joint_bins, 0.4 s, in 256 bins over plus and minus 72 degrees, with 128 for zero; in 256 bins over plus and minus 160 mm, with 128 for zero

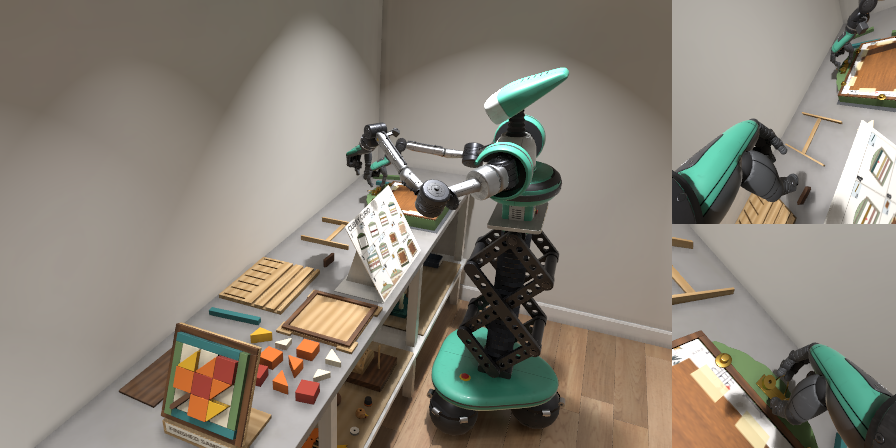R joints 53 35 -38 68 50 -61 -1, 653 -269 105, 0 0 -100, 96 26 0, 32, tips 15 24 124, 24 70 125, 7 70 125, -10 40 66, -22 39 59. L joints 77 58 -48 98 84 -81 1, 532 237 350, 0 0 -100, -82 57 0, 20, tips 15 -22 124, 15 -71 125, 6 -43 74, -10 -41 66, -21 -39 60. Torso joints 303. Base. Camera -193 2071 1089, 37 -82 -43, -91 -41 0

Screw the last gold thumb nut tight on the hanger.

134 124 130 113 149 124 87 84 128 128 128 128 128 128 128 128 128 128 128 128 128 128 128 128 128 128 128 128 128 128 52 128 128 128 128 128 128 128 128 128 128 128 128 128 128 128 128 128 128 128
